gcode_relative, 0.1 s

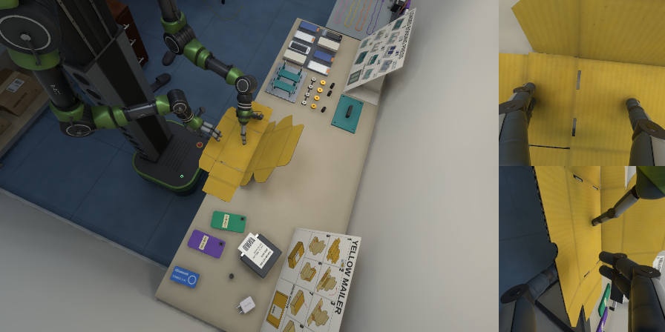R 403 -52 898, 83 0 -56, 56 -1 83, 54, tips 0 -38 146, 12 33 146, -12 33 147. L 529 77 868, 28 2 -96, 0 -100 -2, 126, tips 0 75 145, 12 -74 147, -12 -75 146. Base. Camera 680 -490 1887, -7 36 -93, 92 39 8

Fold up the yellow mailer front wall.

T1 G91 G1 X7.0 Y0.1 Z7.7 A0.2 B0.6 C0.0 S39.9
T2 G91 G1 X0.3 Y0.1 Z-0.2
